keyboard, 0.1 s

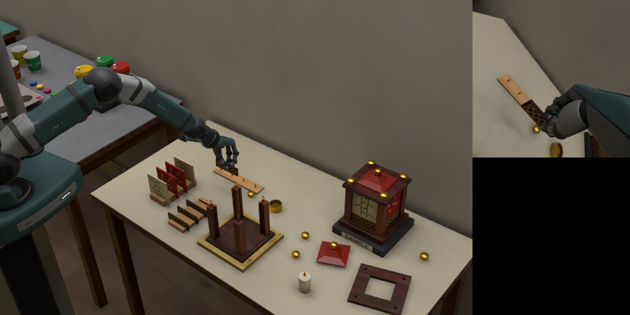R -108 1224 1643, 13 98 -12, 67 0 74, 3, tips 15 37 125, 24 54 126, 7 56 125. Base. Camera 1361, -4 59 81, 100 7 0

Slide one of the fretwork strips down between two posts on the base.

> x3 B 12 0 -0.6
